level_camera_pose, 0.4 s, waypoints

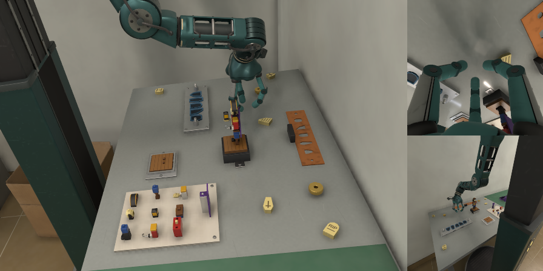R 52 571 938, 0 100 1, 30 1 -95, 33, tips 0 -25 152, 22 12 152, -21 12 152. Base. Camera 622, -7 58 81, 99 12 0
R513643484500600501530501405033t500500500i500500500m500500500 B500500500

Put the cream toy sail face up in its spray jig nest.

R521643479500600500524501403033t500499500i501500500
